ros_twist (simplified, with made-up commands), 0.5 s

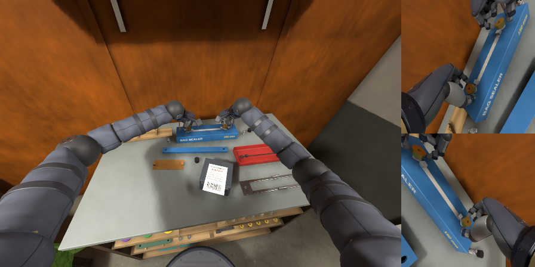R 704 -138 72, 12 -16 -98, 90 43 4, 18, tips 15 24 124, 16 70 125, 6 43 73, -10 41 63, -21 39 59. L 683 68 74, 13 14 -98, -89 45 -5, 17, tips 15 -24 125, 15 -70 126, 6 -43 71, -9 -40 64, -21 -39 58. Base. Head 0 43. Camera 132 0 547, 73 0 -68, 0 -100 0

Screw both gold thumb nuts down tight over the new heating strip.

right_twist: {linear: {x: 0.000, y: -0.002, z: 0.001}, angular: {x: 0.00, y: -0.02, z: 1.53}}
right_gripper: {position: 0.013}
right_thumb: {thumb_x: 0.001, thumb_y: 0.009, thumb_z: 0.000}
right_index: {index_x: -0.001, index_y: -0.007, index_z: 0.000}
right_middle: {middle_x: 0.000, middle_y: 0.000, middle_z: 0.003}
right_ring: {ring_x: 0.000, ring_y: 0.000, ring_z: 0.002}
right_little: {little_x: 0.000, little_y: 0.000, little_z: 0.000}
left_twist: {linear: {x: 0.000, y: 0.000, z: 0.001}, angular: {x: 0.01, y: -0.01, z: 1.53}}
left_gripper: {position: 0.011}
left_thumb: {thumb_x: 0.000, thumb_y: -0.012, thumb_z: 0.000}
left_index: {index_x: 0.000, index_y: 0.012, index_z: 0.000}
left_middle: {middle_x: 0.000, middle_y: 0.000, middle_z: 0.003}
left_ring: {ring_x: 0.000, ring_y: 0.000, ring_z: 0.003}
left_little: {little_x: 0.000, little_y: 0.000, little_z: 0.000}
cmd_vel: {linear: {x: 0.000, y: 0.000}, angular: {z: 0.000}}
head: {pan: 0.00, tilt: 0.00}
